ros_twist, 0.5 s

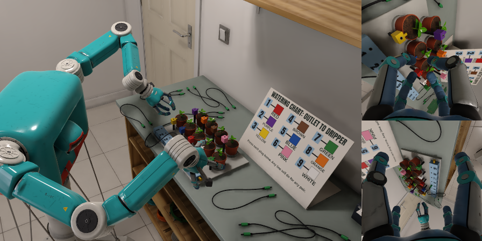R 604 -139 249, 25 60 -76, -96 24 -12, 126, tips 0 -73 123, 72 0 123, 0 72 123, -72 0 123. L 460 299 162, 69 13 -71, 34 80 48, 30, tips 0 22 123, 22 0 123, 0 -22 123, -22 0 123. Base. Camera 603 -938 1003, -6 81 -59, 100 8 0

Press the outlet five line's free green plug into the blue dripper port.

right_twist: {linear: {x: 0.000, y: 0.000, z: 0.000}, angular: {x: 0.00, y: 0.00, z: 0.00}}
right_gripper: {position: 0.126}
right_thumb: {thumb_x: 0.000, thumb_y: 0.000, thumb_z: 0.000}
right_index: {index_x: 0.000, index_y: 0.000, index_z: 0.000}
right_middle: {middle_x: 0.000, middle_y: 0.000, middle_z: 0.000}
right_ring: {ring_x: 0.000, ring_y: 0.000, ring_z: 0.000}
left_twist: {linear: {x: -0.011, y: 0.105, z: -0.051}, angular: {x: 1.00, y: 0.14, z: -1.18}}
left_gripper: {position: 0.029}
left_thumb: {thumb_x: 0.000, thumb_y: 0.000, thumb_z: 0.000}
left_index: {index_x: 0.000, index_y: 0.000, index_z: 0.000}
left_middle: {middle_x: 0.000, middle_y: 0.000, middle_z: 0.000}
left_ring: {ring_x: 0.000, ring_y: 0.000, ring_z: 0.000}
cmd_vel: {linear: {x: 0.000, y: 0.000}, angular: {z: 0.000}}
